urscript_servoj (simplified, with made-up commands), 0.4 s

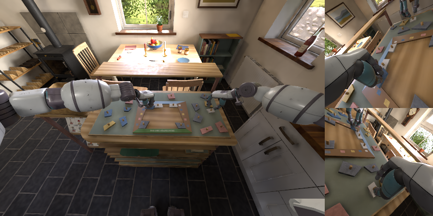R joints 71 69 -76 97 93 -39 -25, 674 -371 73, 4 3 -100, 72 70 5, 26, tips 21 34 153, 34 81 155, 9 81 154. L joints 87 49 -98 109 46 -40 38, 677 98 77, 11 -1 -99, -77 63 -9, 0, tips 22 -47 153, 33 -67 155, 9 -67 154. Torso joints 546. Base. Head 0 49. Camera 135 -1 663, 66 0 -75, 0 -100 0
right: servoj([1.2400, 1.1982, -1.3256, 1.6875, 1.6270, -0.6769, -0.4405])
right: rq_move(199)
right: set_thumb([0.021, 0.034, 0.153])
right: set_index([0.034, 0.081, 0.155])
right: set_middle([0.009, 0.081, 0.154])
left: servoj([1.5247, 0.8573, -1.7053, 1.8993, 0.8059, -0.7041, 0.6591])
left: rq_move(254)
left: set_thumb([0.022, -0.047, 0.153])
left: set_index([0.033, -0.067, 0.155])
left: set_middle([0.009, -0.067, 0.154])
set_torso([0.546])
set_base([0.000, 0.000, 0.0000])
set_head([0.0015, 0.8495])

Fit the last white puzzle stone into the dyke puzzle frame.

right: servoj([1.2309, 1.2033, -1.3284, 1.6839, 1.6148, -0.6612, -0.4210])
right: set_index([0.034, 0.082, 0.155])
right: set_middle([0.009, 0.082, 0.154])
left: servoj([1.5072, 0.8506, -1.6977, 1.9043, 0.7715, -0.7146, 0.6887])
left: rq_move(255)
left: set_thumb([0.022, -0.051, 0.152])
left: set_index([0.033, -0.065, 0.154])
left: set_middle([0.009, -0.064, 0.153])
set_base([0.000, 0.000, 0.0002])
set_head([0.0010, 0.8478])
